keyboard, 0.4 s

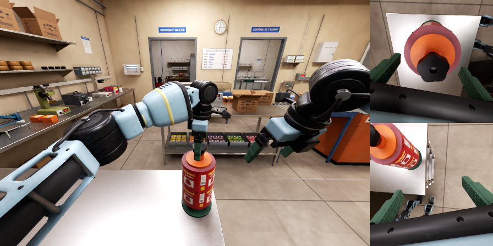R 227 224 296, -12 93 34, 97 4 24, 110. L 55 284 422, -1 100 0, -22 -1 -98, 110. Base. Camera 590, 0 40 92, 100 0 0

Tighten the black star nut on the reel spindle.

L> d1 r3 s32
